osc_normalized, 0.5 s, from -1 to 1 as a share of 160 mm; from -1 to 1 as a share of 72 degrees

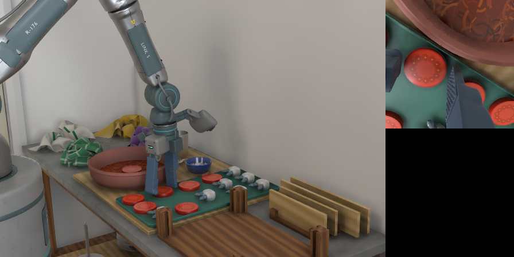R 516 73 36, 5 3 -100, 88 48 6, 64. Base. Camera 49 -1374 622, 33 90 -28, 93 -36 -4

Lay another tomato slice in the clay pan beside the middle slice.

[-0.006, -0.002, -0.032, 0.000, 0.000, 0.000, -0.17, 0.000, 0.000, 0.000]
